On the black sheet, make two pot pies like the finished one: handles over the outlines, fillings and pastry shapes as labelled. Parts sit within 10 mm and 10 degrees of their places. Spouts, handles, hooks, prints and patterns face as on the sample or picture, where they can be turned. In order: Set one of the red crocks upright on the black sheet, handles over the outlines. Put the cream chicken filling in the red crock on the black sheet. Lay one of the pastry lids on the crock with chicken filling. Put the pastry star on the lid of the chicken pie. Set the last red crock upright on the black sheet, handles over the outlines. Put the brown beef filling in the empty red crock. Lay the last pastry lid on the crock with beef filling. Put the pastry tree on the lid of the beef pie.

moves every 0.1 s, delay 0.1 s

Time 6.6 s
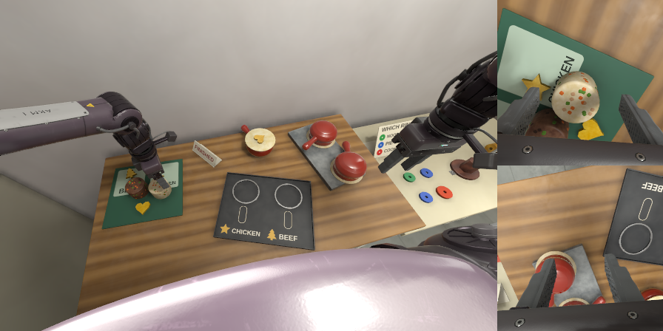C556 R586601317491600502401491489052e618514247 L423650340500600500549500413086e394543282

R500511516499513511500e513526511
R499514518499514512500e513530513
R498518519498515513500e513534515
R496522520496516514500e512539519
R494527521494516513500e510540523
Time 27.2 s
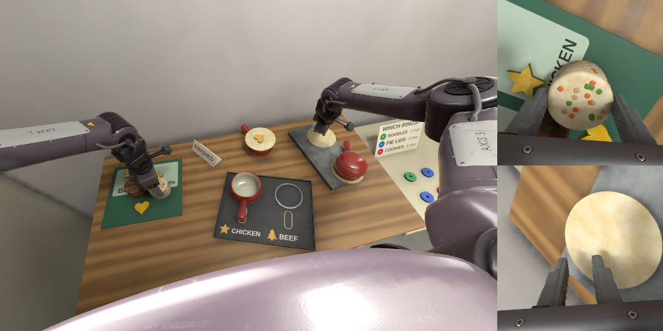C556 R581655404529584545454554429025e589557314 L416660336499600499549500413067e391547279

L514475501500494500500
L527477502500489500500
L539481503500484500500
L549487503500480500500
L556490503500477500500
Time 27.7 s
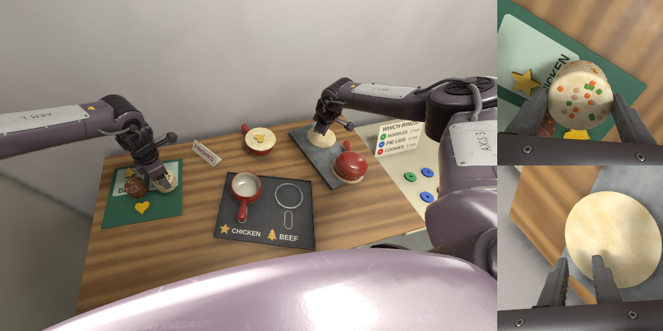C556 R581655404529584545454554429025e589557314 L430649338499600499566500425067e396545283

L559492501500476499500
L560492499501475499500e532507520
L559492498501475500500e536506520
L559492498500475500500e542500520
L559492497500475499500e543498517
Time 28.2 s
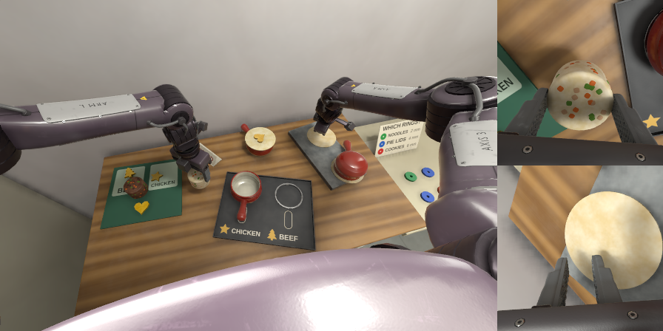C556 R581655404529584545454554429025e589557314 L463645338500600499592500462067e414547294

L557492496501476499500e545495514
L553492494500477500500e543495511
L548492494500479500500e542494508
L537496493500484499500e532498505
L524496495501489499500
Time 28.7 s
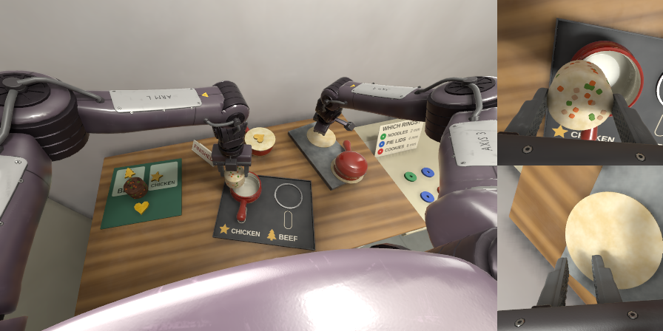C556 R581655404529584545454554429025e588556314 L492642336500600499600500503067e434545299

L511498496
L502498498500498500500
L498498499
hold
hold
